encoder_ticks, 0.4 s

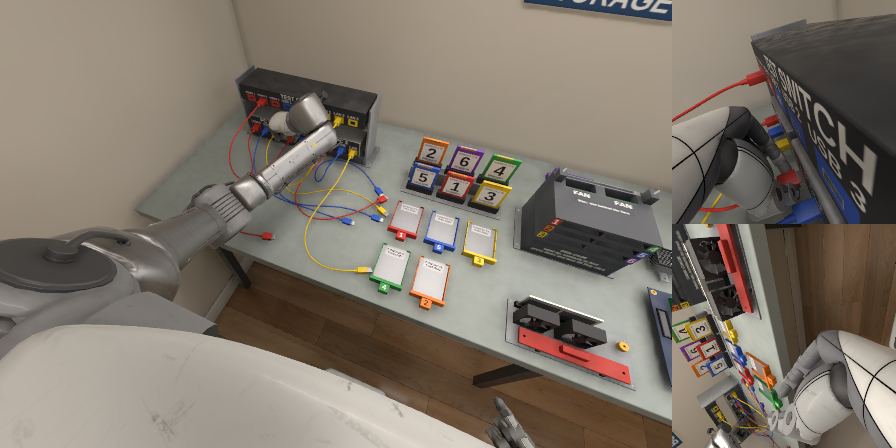R joints -62 17 4 143 95 -39 74, 230 -224 89, 62 71 32, 49 -4 -87, 9, tips 16 33 135, 16 68 135, 7 47 80, -11 44 71. L joints 38 27 -24 67 -8 -89 114, 759 448 55, 35 9 -93, -1 -99 -10, 5, tips 16 -36 134, 17 -65 135, 7 -48 68, -11 -47 60. Torso joints 792. Base. Head 22 55. Camera 119 28 636, 53 22 -82, 38 -93 0
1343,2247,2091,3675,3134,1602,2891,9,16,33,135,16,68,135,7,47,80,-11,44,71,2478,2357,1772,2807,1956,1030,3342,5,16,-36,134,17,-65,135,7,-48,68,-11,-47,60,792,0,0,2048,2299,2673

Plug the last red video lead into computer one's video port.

1343,2247,2091,3675,3134,1602,2892,9,15,32,134,16,68,135,7,47,80,-11,44,71,2478,2357,1772,2808,1956,1030,3342,0,19,-69,118,24,-30,116,7,-48,67,-11,-47,60,792,0,0,2048,2298,2673
